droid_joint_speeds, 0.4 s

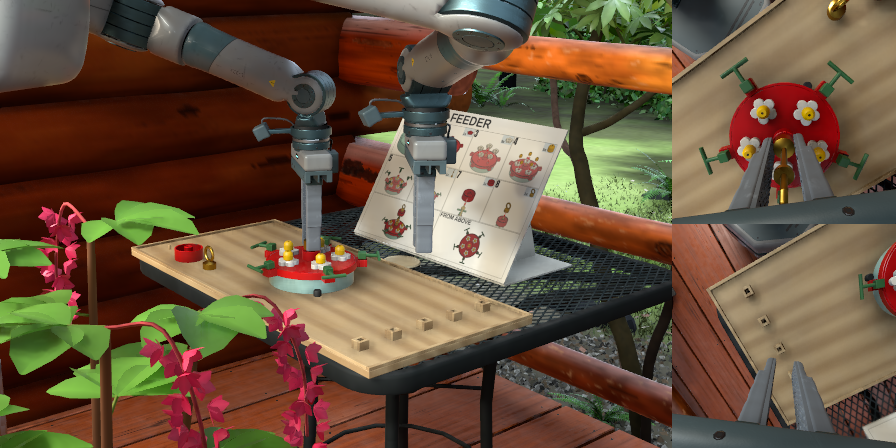R joints 53 75 -78 115 -110 72 -80, 449 -461 879, 1 0 -100, 85 52 1, 22. L joints 71 -14 -107 59 -100 70 -150, 554 -201 814, 0 0 -100, 74 67 0, 26. Torso joints 818. Camera -816 -1031 1292, 84 48 -27, 50 -87 0

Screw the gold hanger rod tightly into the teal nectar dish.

[0.00, 0.00, 0.00, 0.00, 0.00, -0.01, 0.00, 0.83, -0.07, 0.01, 0.12, -0.01, -0.12, 0.08, 1.50, 0.68, 0.003]
